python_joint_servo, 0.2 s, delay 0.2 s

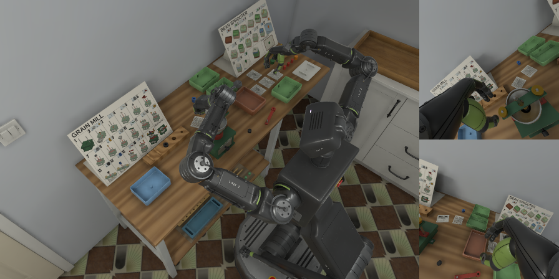R joints 146 72 -111 108 -82 81 -128, 439 -318 317, 4 26 -97, 98 -18 -1, 33, tips 15 23 125, 24 71 125, 6 71 125, -10 41 66, -21 39 60. L joints 123 26 -96 98 85 -83 72, 503 53 275, 0 1 -100, -100 0 0, 40, tips 15 -19 125, 24 -74 126, 6 -74 125, -10 -40 66, -21 -39 60. Torso joints 335. Base. Camera -87 681 1287, 40 -43 -81, -75 -66 -1
right.servo_j([2.543, 1.252, -1.932, 1.893, -1.431, 1.406, -2.229])
right.gripper.move(0.033)
right.move_thumb(0.015, 0.023, 0.125)
right.move_index(0.024, 0.071, 0.125)
right.move_middle(0.006, 0.071, 0.125)
right.move_ring(-0.010, 0.041, 0.066)
right.move_little(-0.021, 0.039, 0.060)
left.servo_j([2.152, 0.452, -1.681, 1.704, 1.491, -1.442, 1.257])
left.gripper.move(0.040)
left.move_thumb(0.015, -0.019, 0.125)
left.move_index(0.024, -0.074, 0.126)
left.move_middle(0.006, -0.074, 0.125)
left.move_ring(-0.010, -0.040, 0.066)
left.move_little(-0.021, -0.039, 0.060)
torso.move(0.335)
base.move(0.000, 0.000, 0.000)

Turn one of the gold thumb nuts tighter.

right.servo_j([2.542, 1.253, -1.932, 1.893, -1.432, 1.406, -2.231])
right.move_thumb(0.015, 0.024, 0.125)
right.move_index(0.024, 0.070, 0.126)
right.move_ring(-0.010, 0.041, 0.065)
left.servo_j([2.114, 0.472, -1.700, 1.758, 1.445, -1.417, 1.298])
left.move_middle(0.006, -0.074, 0.126)
